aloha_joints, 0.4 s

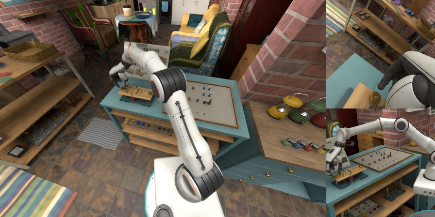R joints -23 41 61 14 66 -79, 698 396 103, -1 -1 -100, 32 95 -1, 23, tips 22 35 176, 22 97 178, 9 62 105, -14 58 93, -30 57 83. Torso joints 434. Base. Head -6 51. Camera 18 150 645, 62 -6 -78, -10 -100 0
[-0.404, 0.718, 1.064, 0.248, 1.160, -1.387, 0.17, 0.022, 0.035, 0.176, 0.022, 0.097, 0.178, 0.009, 0.062, 0.105, -0.014, 0.058, 0.093, -0.030, 0.057, 0.083, 0.434, 0.000, 0.000, 0.000, -0.100, 0.896]

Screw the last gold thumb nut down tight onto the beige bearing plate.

[-0.404, 0.711, 1.007, 0.204, 1.229, -1.368, 0.17, 0.022, 0.035, 0.176, 0.021, 0.098, 0.178, 0.009, 0.061, 0.105, -0.014, 0.057, 0.094, -0.030, 0.056, 0.085, 0.434, 0.000, 0.000, 0.000, -0.101, 0.895]
